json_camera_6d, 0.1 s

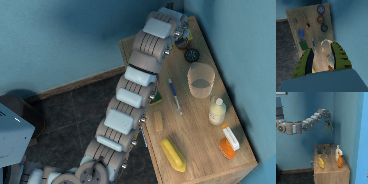R 151 -187 1147, 24 10 96, 89 -42 -18, 56. Base. Camera 1375, -17 -38 -91
{"arm": {"position": [0.151, -0.187, 1.147], "rotation": [-0.388, -0.902, 0.191, 0.889, -0.421, -0.181], "gripper": 0.056}, "base": [0.000, 0.000, 0.000]}

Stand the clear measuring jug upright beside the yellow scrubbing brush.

{"arm": {"position": [0.153, -0.181, 1.154], "rotation": [-0.359, -0.919, 0.165, 0.901, -0.387, -0.195], "gripper": 0.055}, "base": [0.000, 0.000, 0.000]}
